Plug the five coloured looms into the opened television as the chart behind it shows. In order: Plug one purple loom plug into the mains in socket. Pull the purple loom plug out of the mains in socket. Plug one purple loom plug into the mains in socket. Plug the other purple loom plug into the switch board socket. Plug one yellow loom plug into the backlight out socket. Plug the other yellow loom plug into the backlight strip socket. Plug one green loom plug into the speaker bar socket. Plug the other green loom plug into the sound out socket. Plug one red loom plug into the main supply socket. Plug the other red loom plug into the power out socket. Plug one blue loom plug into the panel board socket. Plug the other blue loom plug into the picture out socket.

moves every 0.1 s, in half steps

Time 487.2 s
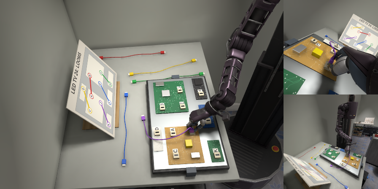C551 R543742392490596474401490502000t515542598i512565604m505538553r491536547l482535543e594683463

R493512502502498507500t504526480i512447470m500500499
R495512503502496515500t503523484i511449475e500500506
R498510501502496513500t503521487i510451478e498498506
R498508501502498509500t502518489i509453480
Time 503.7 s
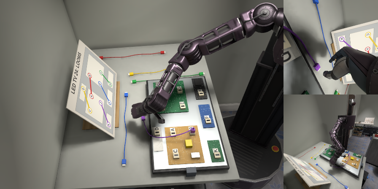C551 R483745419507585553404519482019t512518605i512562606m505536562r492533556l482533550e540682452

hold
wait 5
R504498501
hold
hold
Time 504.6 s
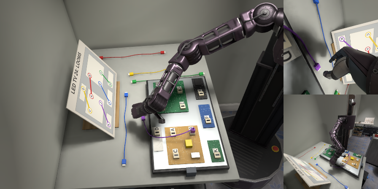C551 R483745419507585553404519482019t512518605i512562606m505536562r492533556l482533550e540682453

R504500501
hold
hold
R502500501
R501504502502502501500
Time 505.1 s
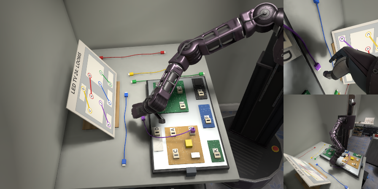C551 R483745419507585553404519482019t512518605i512562606m505536562r492533556l482533550e540682453

R501508502
R501510502502502499500
R501512502
R502510501502500501500
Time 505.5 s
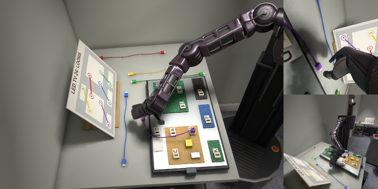C551 R483747419509584554403520484019t512518605i512562606m505536562r492533556l482533550e541683451

R504510501502500501500
R503510503
R501510502502502499500
R501510502
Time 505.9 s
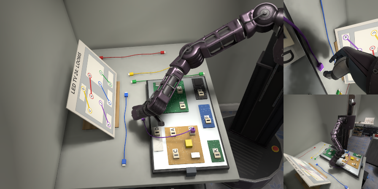C551 R483750420509583555403521485019t512518605i512562606m505536562r492533556l482533550e542684449

R502510501
R501510502502500501500
R501510502
R502510501
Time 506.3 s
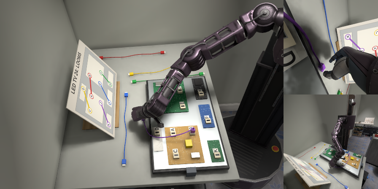C551 R482752420510582556403521485019t512518605i512562606m505536562r492533556l482533550e543685446

R502512501
R502510501502502501500
R504510501
R504510499
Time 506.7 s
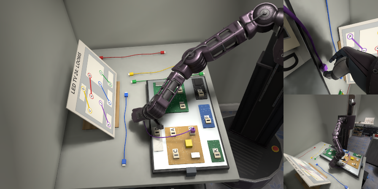C551 R483755420510582556403521486019t512518605i512562606m505536562r492533556l482533550e544686444

R502510501
R502508501
R502506501
hold
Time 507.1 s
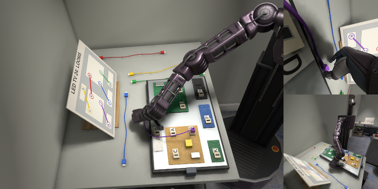C551 R482756420510582557403521486019t512517605i512561605m505536562r492533556l482533550e545687442

R502498501
hold
Ri501500500
hold
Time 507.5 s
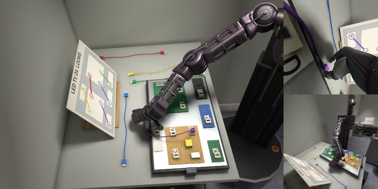C551 R482756420510582557403521486019t512517605i512561605m505536562r492533556l482533550e545687442

Ri501501500
hold
R504500501t500506500i500495500
hold
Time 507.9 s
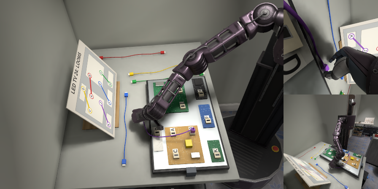C551 R482756420510582556403521486018t512518605i513561605m505536562r492533556l482533550e545687442

Rt500506500
Rt501500500i500495500
Ri500495500
Ri500495500
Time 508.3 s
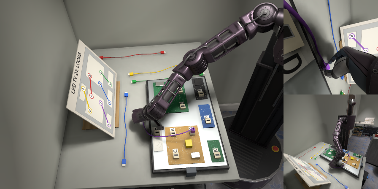C551 R482756420510582556403521486012t512521605i513554606m505536562r492533556l482533550e545687443

Ri500494500
Ri500494500
Ri501494500
Ri501494500
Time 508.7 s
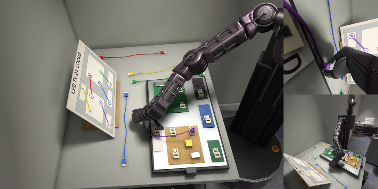C551 R482756420510582556403521486010t513520605i513548606m505536562r492533556l482533550e545687443

Rt501509498i501494498r500500499
Rt501514497i502491496m500500498r500500498l500500498
Rm500500497r500500497l501500498
Rt502515497i502489496
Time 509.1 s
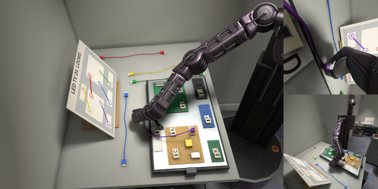C551 R482756420510582556403521486003t511525604i514545605m505536561r492533554l482533549e545687443

Rt502511497m500500497r500500498l501500498
Rt502511497i501489496m500500497r500500498
Rt503513496i502487494r500500498l500500498
Rt503511497i502489496
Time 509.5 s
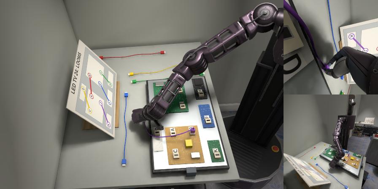C551 R482756420510582556403521486002t511526604i514544605m505536557r492533551l483533547e545687442

R502498501t501504499i500496499m500500501r500501500l501500500
R500496500t500499500i499502500r500500501l500500501
R498492499498500506500t500497500i499504500
R497490497497500510500t500495500i499506500
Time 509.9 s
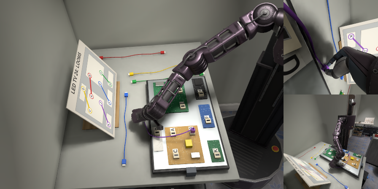C551 R482756420509582556403520486004t510524604i515545605m505536558r492533552l482533547e544686443

R494488498495502515500t501485500i498520500m500500502r500500502l500500501
R492486498494504519500t502475500i499530500m500500503
R492488498492504519500t502477500i499529500m500500502r500501503l500500501
R495490496492504519500t501486500m500500503r500500501l500500501
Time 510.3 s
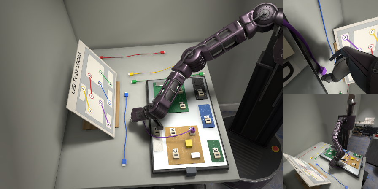C551 R480754419500585553401508488039t512503605i513573606m505536560r492533554l482533548e544686447

R497492497495502515500r500500501l500500501
R501496498497502510500r500500501l500500501
R500498500498500506500l500500501
R502498501499500502500l500500501
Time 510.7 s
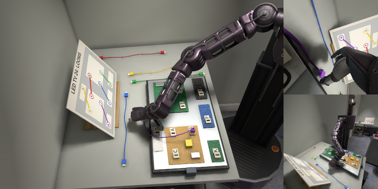C551 R479753419494586550401500489048t512498605i513580605m505536562r492533555l482533549e543687449

hold
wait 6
R502500501
R500502500
R500506500
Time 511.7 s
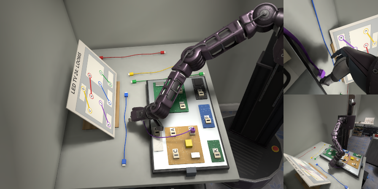C551 R479753419494586550401500489048t512498605i513580605m505536562r492534555l482533550e544687448

R500508500
R501510502
R501510502
R501510502
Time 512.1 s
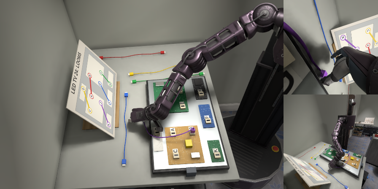C551 R478756419495586550401500489048t512498605i513580605m505536562r492534555l482533550e544688447

R502508499
R502506499
hold
hold
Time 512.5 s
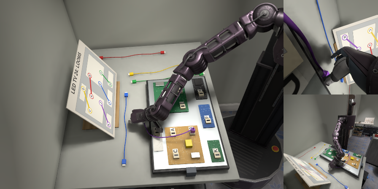C551 R478757419494586550401500489048t512498605i513580605m505536562r492534555l482533550e545689445

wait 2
Rt501504500i500495500
hold
Rt500504500i499495500
Rt500504500i500495500
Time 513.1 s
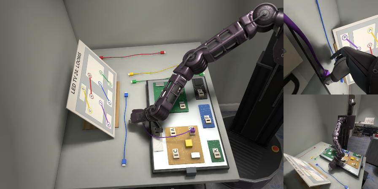C551 R478757419494586550401500489041t513502605i513575605m505536562r492534555l482533550e545689445

Rt500504500i500495500
Rt500504500i500495500
Rt500503500i500495500
Rt500503500i500495500
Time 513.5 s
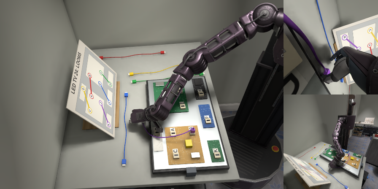C551 R478757419494586550401500489034t513506605i513569605m505536562r492534555l482533550e545689445

Rt500503500i500495500
Rt500504500i500495500
Rt500504500i500495500
Rt500504500i500495500
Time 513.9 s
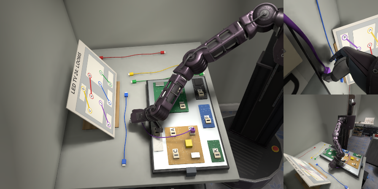C551 R478757419494586550401500489027t513510605i513563605m505536562r492534555l482533550e545689445

Rt500504500i500495500
Rt500505500i500495500
Rt500505500i500495500
Rt500505500i500495500
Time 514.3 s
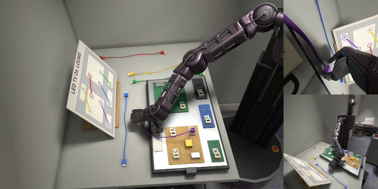C551 R478757419494586550401500489020t513515605i513558605m505536562r492534555l482533550e545689445

Rt500505500i500495500
Rt500505500i500495500
Rt500505500i500494500
Rt500505500i500494500
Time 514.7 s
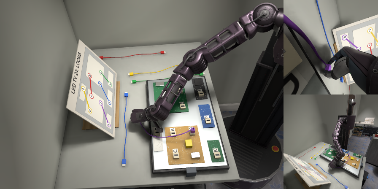C551 R478757419494586550401500489012t513520605i513552606m505536562r492534555l482533550e545689445

Rt500506500i501494500
Rt500506500i501493500
Rt500505499i501493498
Rt501511497i502487495m500500498r500500498l501500499
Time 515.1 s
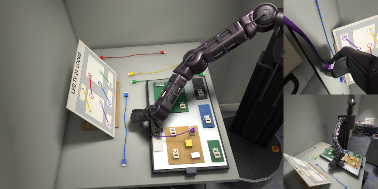C551 R478757419494586550401500489008t513522605i513550607m505536562r492534555l482533550e545689445

Rt501516495i503483492m500500497l501500498
Rt501510497i502489496r500500497
Rt501508498i502492497m500500497l501500498
R504498501m500500497r500500498l500500498
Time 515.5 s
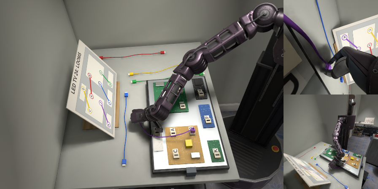C551 R478757419494586550401500489008t513522605i514549606m505537559r492533553l483533547e545689445

R506498502i501492497r500500498
Rm500500497r500500498l500500498
R506500500r500500498
R506498500m500500497r500500498l500501498
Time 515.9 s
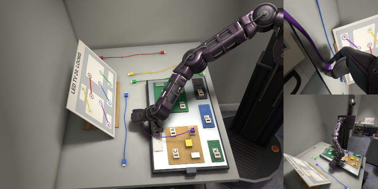C551 R479757419494586550401500489008t513522605i513549606m505537556r492533550l482533545e545689446

R508498500
hold
R506498500m500501499r499501499l500501499
R506498500
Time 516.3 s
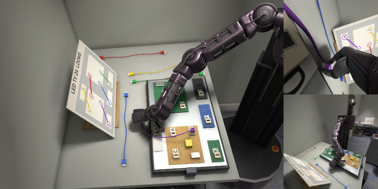C551 R480757419494586550401500489008t513522605i513549606m505537554r492534549l482534544e545689447

R506498502
R506498502
R506498502r500501499
R506498500
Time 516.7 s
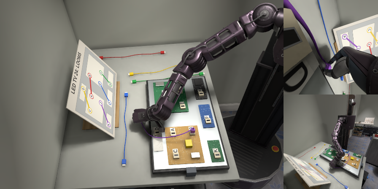C551 R480757419494586550401500489008t513522605i513549606m505538554r491535548l482535543e545689448

R506498502
R506498502
hold
R504498499
hold
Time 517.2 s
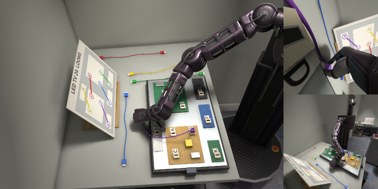C551 R481757419494586550401500489008t513522605i513549606m505538554r491535548l482535543e545689449

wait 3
Rt500506498i501494498r500501500
Rt500502500i500498500r500501500
Rt500499500i500501500r500499500
Rt500497500i500503500r500499500
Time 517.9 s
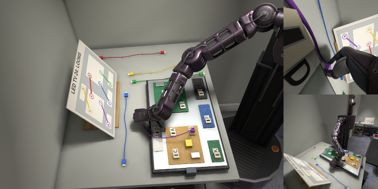C551 R481757419494586550401500489010t513521605i513550606m505538554r492535548l482535543e545689449

Rt500495500i499507500
Rt500494499i499511499m500498503r500500503l500499503
Rt500498500i500508500m500498504r500499503
Rt500502500i500504500m500498504
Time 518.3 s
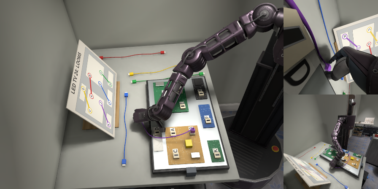C551 R481757419494586550401500489019t513516604i512559605m505536556r492534550l482534545e545689449

Rm500500505r500499504l501498503
Ri500499500m500501505r500500504
R502498501500498500500l501499502
R504498499496490501500l500500501
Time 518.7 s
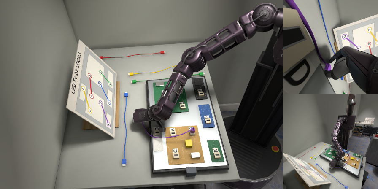C551 R481757419494586550401500488016t513519605i513560606m506536561r492534554l482532548e545689449

R507496498492480500500r500500501
R509496497490474499500r500500501l500500501
R509496497492476498500
R507498498494486498500
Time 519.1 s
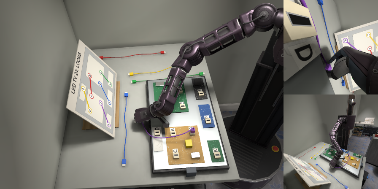C551 R482757418488589544404500473015t513520605i513559606m506536562r492534555l482532549e543688458

Rl500501501
hold
hold
Rt500498500
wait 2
R502498501t500504500i500494500
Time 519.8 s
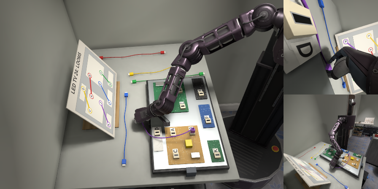C551 R482757418487590542404500471015t512521604i513559606m506536562r492534555l482533550e543688459

R500498500
Rt500505500i500494500
R500498500t500504500i500494500
Rt500504500i501494500
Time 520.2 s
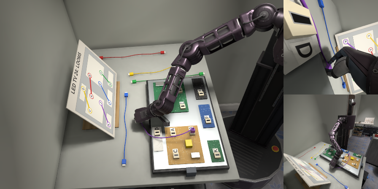C551 R482757418487590542404500471008t513525605i513553606m506536562r492534555l482533550e543688459

Rt500502500i500496499
Rt501509497i502490496m500500499r500500499l500500498
Rt502516494i503484493m500500497r500500497
Rt502519493i503483493l501500498
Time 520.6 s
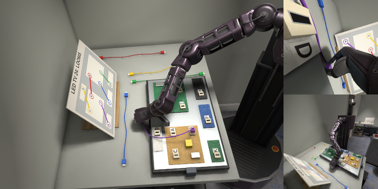C551 R482757418487590542404500471006t513525604i513551605m506537561r492534554l482533549e543688459

Rm500500497l501500498
Rm500500497r500500498
R502496501r500500498l500500498
R502488501m500500497r500500498l500500498e499486498
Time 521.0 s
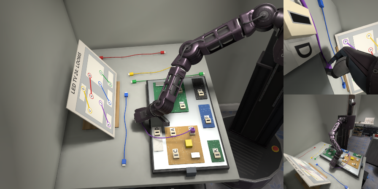C551 R482757418487590542404500471006t513526604i513551605m506537557r492534552l482533547e543688459

R502474501e499472498
R502460499m500500497r500500498l500501498e499460498
R504452499e499456502
R502442501e497450503
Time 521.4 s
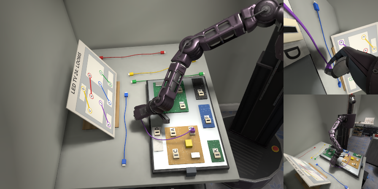C551 R482750418487590542404500471006t513526604i513551605m506537554r492534549l482534545e542680459

R502444501m500501498r500501498l500501498e499450504
R502448501e499454502
R504452499e500456500
R502454499e501454498
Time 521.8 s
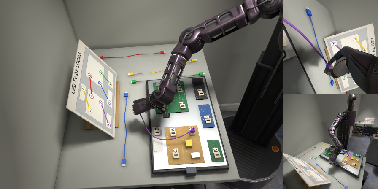C551 R482739418487590542404500471006t513526604i513551605m506538553r492534548l482535543e542670459

R502456499r499501499e501456498
R502454501e500456500
R504454501e500456500
R502452501e500454500
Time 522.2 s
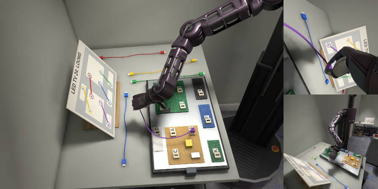C551 R482730418487590542404500471006t513526604i513551605m506538552r491535547l482535543e542661459

R502454501e501456498
R502452501e500454500
R504452499e500454500
R504454499e500454500
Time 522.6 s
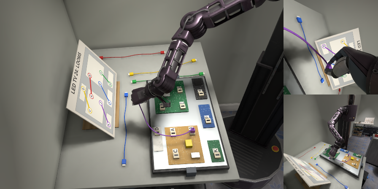C551 R482720418487590542404500471006t513526604i513551605m506538552r491535547l482535543e542651459

R502458501e501456496
R502466501e504462493
R502480499e504476495
hold
